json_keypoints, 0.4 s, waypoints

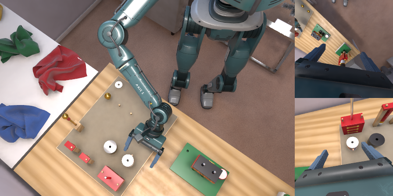R 594 -309 857, 63 -31 -71, -44 -90 0, 106. L 513 205 1315, 0 0 -100, 0 100 0, 110. Base. Camera 685 -266 1767, -34 -4 -94, -10 99 0
{"right": {"points": [518.6, -272.0, 942.4, 622.0, -252.6, 857.0, 566.9, -365.8, 857.3]}, "left": {"points": [512.5, 205.2, 1435.0, 512.8, 270.2, 1315.0, 512.8, 140.2, 1315.0]}, "base": [0.0, 0.0, 0.000]}

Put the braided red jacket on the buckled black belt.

{"right": {"points": [569.4, -336.5, 961.8, 673.9, -323.1, 876.5, 611.8, -433.2, 876.7]}, "left": {"points": [512.4, 204.9, 1435.1, 512.6, 269.9, 1315.1, 512.6, 139.9, 1315.1]}, "base": [0.0, 0.1, 0.000]}
